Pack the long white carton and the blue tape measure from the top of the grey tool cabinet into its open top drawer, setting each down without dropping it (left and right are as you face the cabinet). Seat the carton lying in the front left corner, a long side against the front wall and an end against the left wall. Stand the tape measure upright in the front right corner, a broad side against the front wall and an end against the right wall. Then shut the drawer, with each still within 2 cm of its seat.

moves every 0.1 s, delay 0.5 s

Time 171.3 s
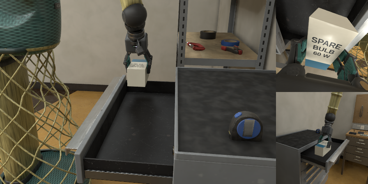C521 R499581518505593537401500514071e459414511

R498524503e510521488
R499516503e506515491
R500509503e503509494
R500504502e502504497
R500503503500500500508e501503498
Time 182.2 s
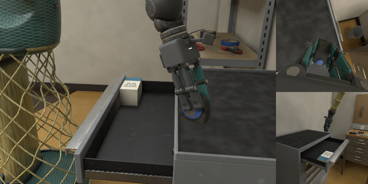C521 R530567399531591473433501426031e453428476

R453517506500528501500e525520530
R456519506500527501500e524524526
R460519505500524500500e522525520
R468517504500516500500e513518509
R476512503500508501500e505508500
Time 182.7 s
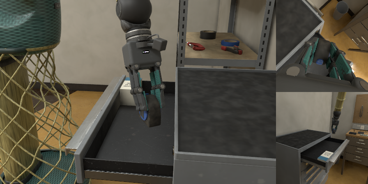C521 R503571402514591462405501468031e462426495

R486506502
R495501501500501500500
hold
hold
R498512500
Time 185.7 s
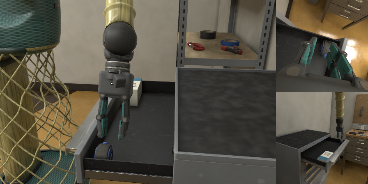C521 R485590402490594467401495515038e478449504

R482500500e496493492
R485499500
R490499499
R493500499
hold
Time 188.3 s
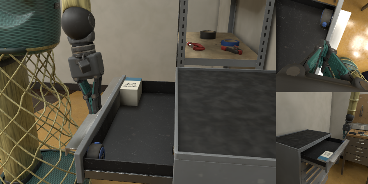C521 R467583427516598489402517513000e441415476

R483502518502500494500e440519466
R484513523501499495500e453529466
R486527529501499496500e469542465
R493536525e486548468
R502536516
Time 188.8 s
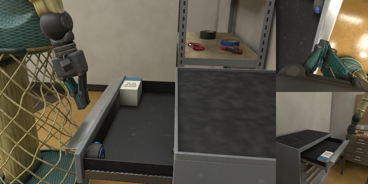C521 R457584436526596493405527513000e400415446

R512526508
R519512502
R524503500
R528499499500500499500
R501500502500500500510
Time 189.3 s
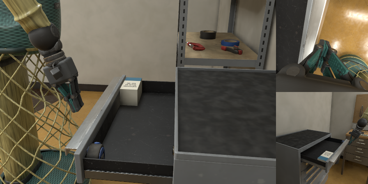C521 R450594449534594495407534513000e379433427

R500500501500500500505
hold
hold
R500500500
hold
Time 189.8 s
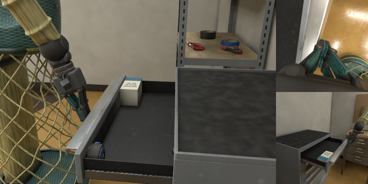C521 R455601450534594496407534513000e383441424

R501499501
R503499501
R504500500
R504500500
R505500499
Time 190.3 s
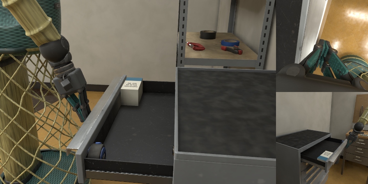C521 R456601450534594496407534513000e384442424

R505500499
R505500499
R505500499
hold
hold
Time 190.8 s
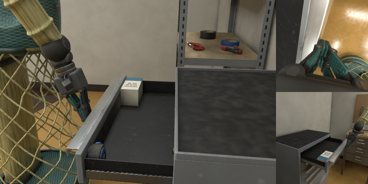C521 R457601450533594496407534513000e385442424

hold
R504500500
R508500499
R512500499
R516500498500500499500
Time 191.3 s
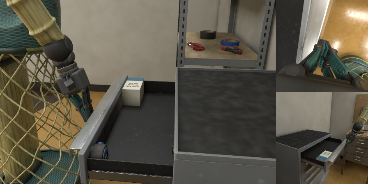C521 R458601450533594496407534513000e387441425

R518500498
R521500497499500499500
R525500497499500499500
R530499496
R532499496500500498500
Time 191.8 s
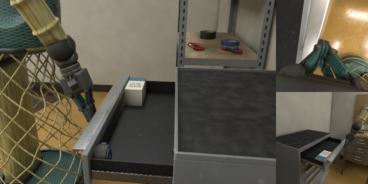C521 R461601449533594496407534513000e389441425

R534499496
R535499495499500498500
R536499495499500498500
R537499495
R536499496500500498500e526502512
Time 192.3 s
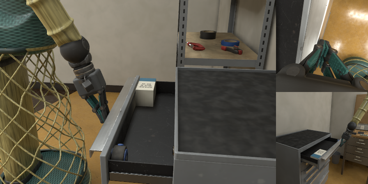C521 R473601448534594495407535513000e399441428

R535499496e522503510
R532499496500500498500e523502512
R530498496e523500514
R526498497e521500514
R522498498499500499500e519500513
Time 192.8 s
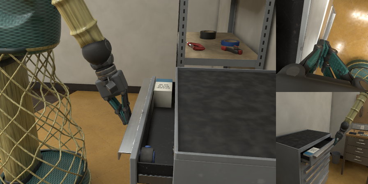C521 R491601445537593495408537512000e415441435

R518498498
R516498498
R513499499
R512499499
R509499499
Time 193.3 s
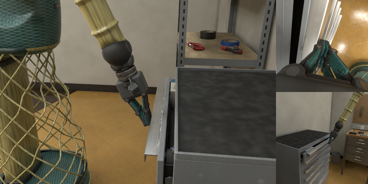C521 R507601443538592495409538512000e429441443

R505499499
hold
R501500500
hold
R499499500
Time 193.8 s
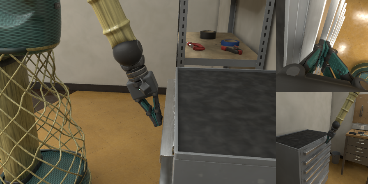C521 R514601442539592495409539512000e437440449

R489495501
R478490503500500500508
R469481504
R467472505500500500540
R471466505500500500540
R475464505500500500540
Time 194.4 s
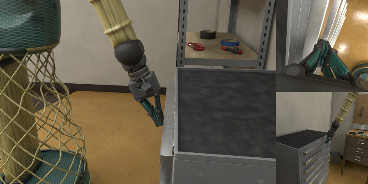C521 R515601442539592495409539512000e439440451

R480467504500500501540
R484473503500500501540
R492485502500500501540
R498495500500500500519
hold
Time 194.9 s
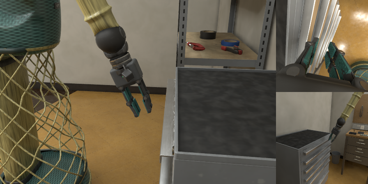C521 R501590444539592495409540512042e422430446

hold
R500499501
hold
R500499502
R500499502
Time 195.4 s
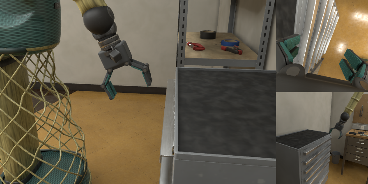C521 R494578445539592495409540512112e417418451

hold
hold
hold
hold
hold
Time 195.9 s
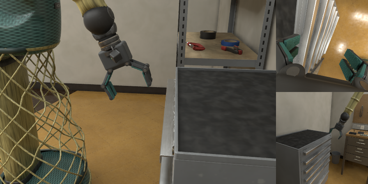C521 R494579445539592495409540512112e417418451

hold
hold
hold
hold
hold
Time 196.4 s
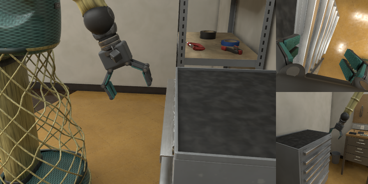C521 R494578445539592495409540512112e417418451

hold
hold
hold
hold
hold
